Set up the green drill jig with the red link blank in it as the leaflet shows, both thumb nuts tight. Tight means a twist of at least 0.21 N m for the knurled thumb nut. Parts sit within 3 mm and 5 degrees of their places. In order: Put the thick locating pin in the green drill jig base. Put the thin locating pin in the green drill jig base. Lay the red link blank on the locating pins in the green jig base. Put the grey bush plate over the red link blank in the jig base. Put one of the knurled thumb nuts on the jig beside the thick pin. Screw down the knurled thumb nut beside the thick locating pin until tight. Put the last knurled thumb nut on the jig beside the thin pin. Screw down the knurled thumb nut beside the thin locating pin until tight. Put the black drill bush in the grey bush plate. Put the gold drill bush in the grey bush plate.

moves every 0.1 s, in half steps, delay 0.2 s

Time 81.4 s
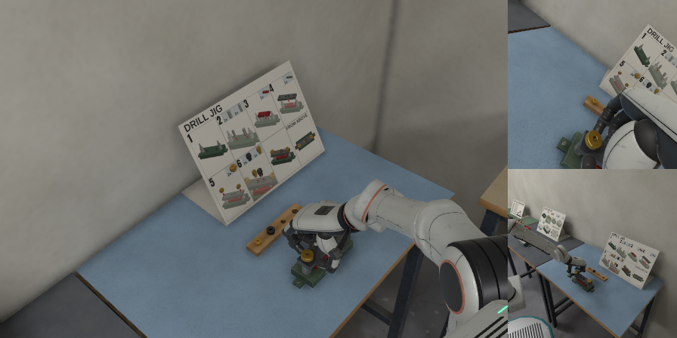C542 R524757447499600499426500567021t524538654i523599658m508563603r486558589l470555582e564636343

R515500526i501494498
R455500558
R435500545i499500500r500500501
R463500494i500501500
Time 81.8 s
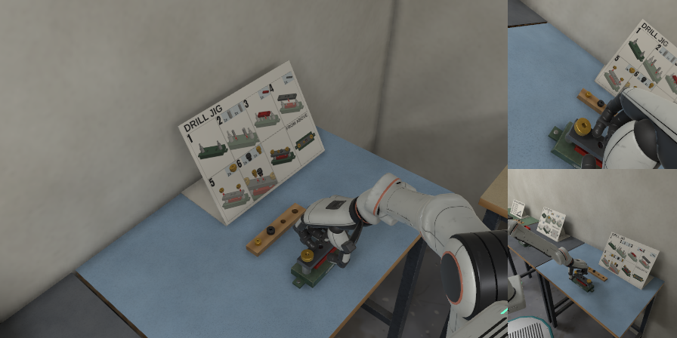C542 R528757452499600498426500567018t524538654i524593656m509562605r486558592l470555584e565637346

R481496458
R474494452504502502500
R457498461t504502500
R447498476t505506499
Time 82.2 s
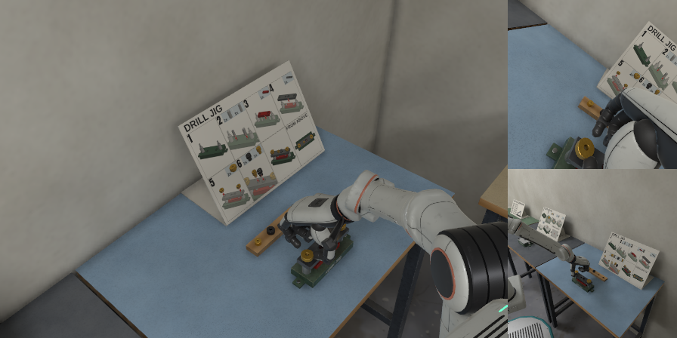C542 R520758451500600498426501567021t520535655i524594656m509562605r486558593l470555584e563638349

R483498468t503508498
R545498440t501506499
R565498455t500501500
R536498505t499499500
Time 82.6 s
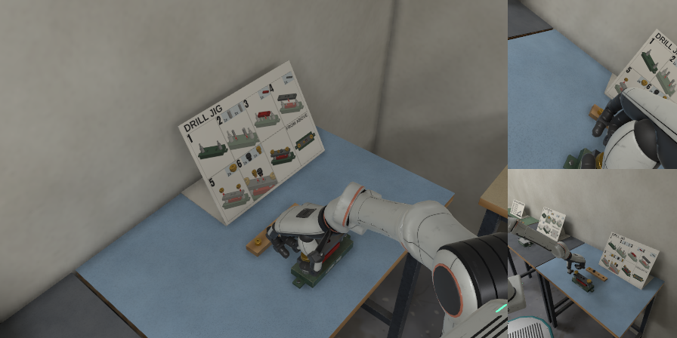C542 R515758443500600499426501567017t525540654i524594656m509562605r486558593l470555584e563636343

R519502540t499498500
R528502549
R550500543
R557502524i499494499
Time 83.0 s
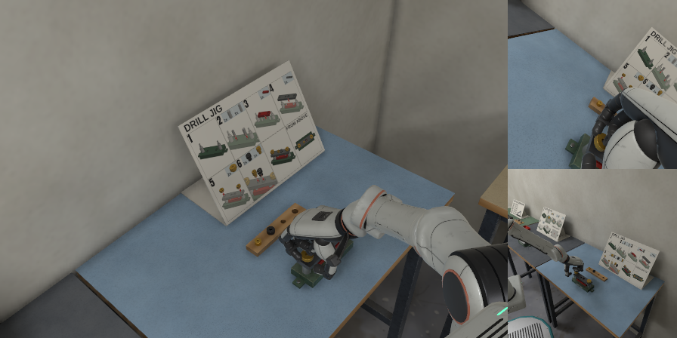C542 R522757444499600499426500567019t525539654i525598657m509562605r486558593l470555584e564636340

R518500530i500493498
R455498558
R436500543i500499500
R463500494i500501500
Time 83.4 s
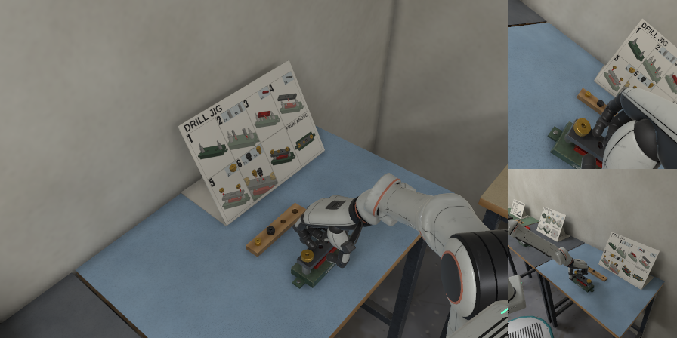C542 R528757452499600499426500567018t524539654i524594656m509562605r486558593l470555584e565637347

R481496458
R475496453
R458498459
R448498474t506506499
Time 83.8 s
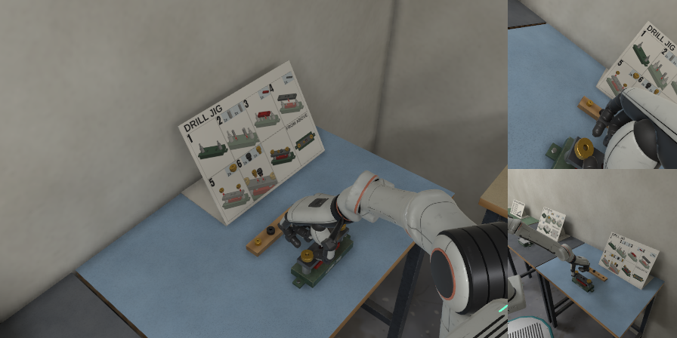C542 R520758452500600499426501567021t520536655i524595656m509562605r486558593l470555584e563638349

R481498467t504508498
R545498442t502506499
R565498455t499501500
R537498504t499499500
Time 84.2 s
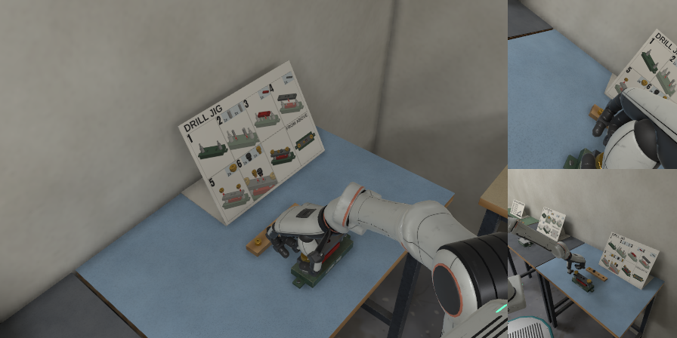C542 R515758443500600499426501567017t526540654i524595656m509562605r486558593l470555584e563636343

R520502538t498498500
R529502547
R548500542
R556502523i500493499
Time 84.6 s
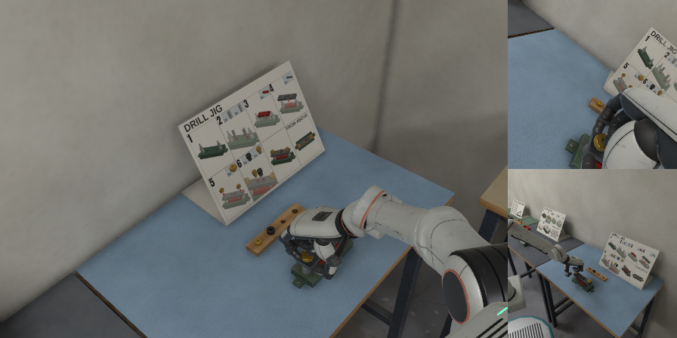C542 R522757444499600499426500567020t525539654i525599657m509562605r486558593l470555584e564636340

R518500530i500492499
R455498558i500497500
R437500546i500499500
R463500494i500501500
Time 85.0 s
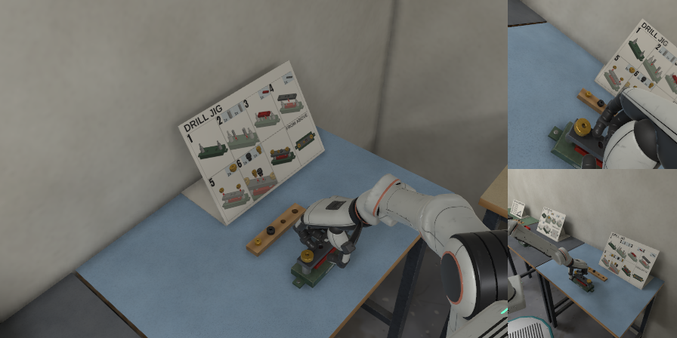C542 R528758452499600499426500567018t524538654i524594657m509562605r486558593l470555584e565637346

R480496457
R476496451
R459498462t505502500
R447498476t506506500
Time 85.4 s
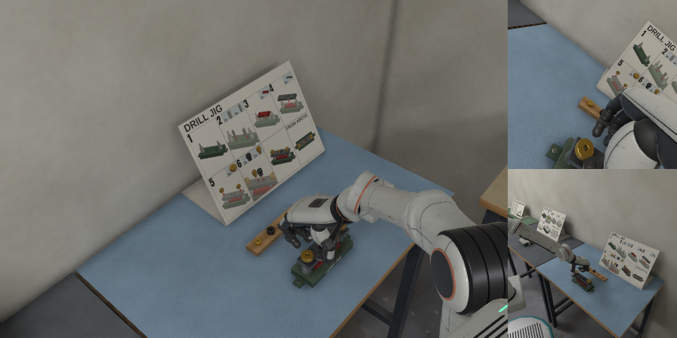C542 R520758451500600499426501567021t520535655i524594657m509562605r486558593l470555584e563638349

R481498467t504508499
R545498440t502506499
R566498454t499501500
R537498504t499499500
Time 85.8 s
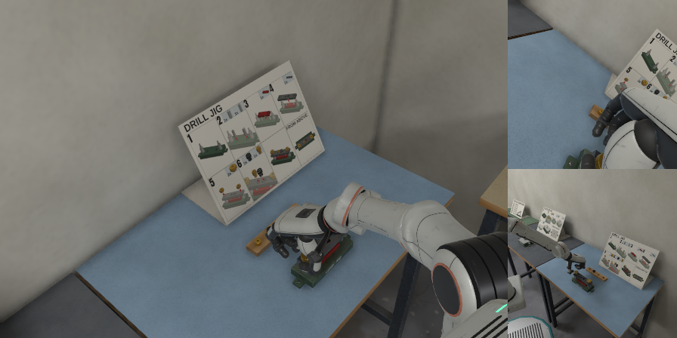C542 R515758444500600499426501567017t526540655i524595657m509562605r486558593l470555584e562636344

R521502541t498498500
R528502549
R550500543
R557502521i500493498
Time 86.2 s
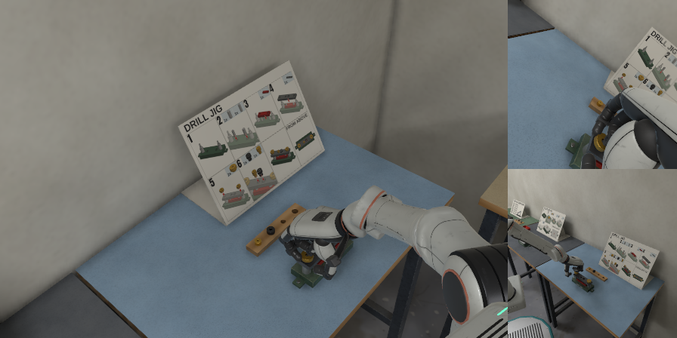C542 R522757444499600499426500567020t525539655i525599658m509562605r486558593l470555584e564636340

R518500530i500493498
R455498558
R438500544i499500500
R463500494i500501500
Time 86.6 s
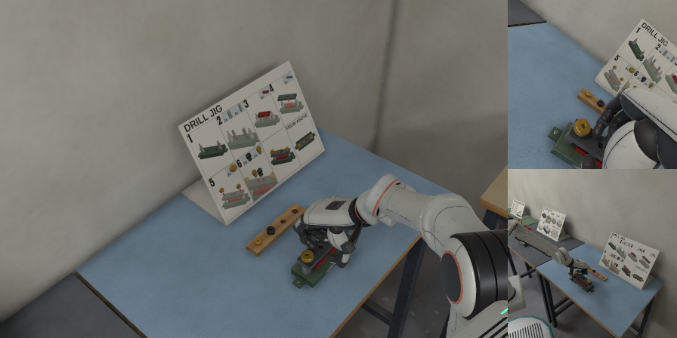C542 R528758452499600499426500567018t524538655i524594656m509562605r486558593l470555584e565637347

R480496457
R475496453
R459498462t504502499
R448500474t506506498
